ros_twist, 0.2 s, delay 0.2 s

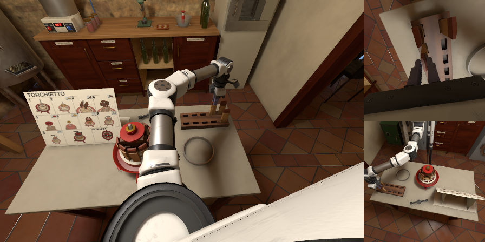R 748 -402 134, 0 1 -100, -97 26 0, 13. Base. Camera 242 -25 694, 60 -21 -77, -33 -95 0

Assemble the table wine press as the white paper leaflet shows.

twist: {linear: {x: 0.002, y: -0.001, z: 0.029}, angular: {x: 0.00, y: 0.00, z: 0.00}}
gripper: {position: 0.000}
cmd_vel: {linear: {x: 0.000, y: 0.000}, angular: {z: 0.00}}
